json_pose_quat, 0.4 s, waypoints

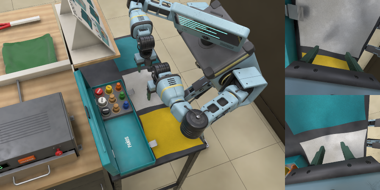R 403 -138 48, 0 0 -100, -100 0 0, 51. L 405 59 55, 0 0 -100, -100 1 0, 86. Base. Camera 819 783 1278, -23 -51 -83, -94 35 5
{"right": {"position": [0.403, -0.138, 0.048], "rotation": [0.000, 0.706, -0.708, 0.000], "gripper": 0.051}, "left": {"position": [0.405, 0.059, 0.055], "rotation": [0.002, -0.704, 0.710, -0.001], "gripper": 0.086}, "base": [0.000, 0.000, 0.000]}

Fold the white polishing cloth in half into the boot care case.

{"right": {"position": [0.402, -0.140, 0.016], "rotation": [-0.002, 0.704, -0.710, 0.001]}, "left": {"position": [0.404, 0.059, 0.017], "rotation": [0.002, -0.701, 0.713, -0.001], "gripper": 0.074}}
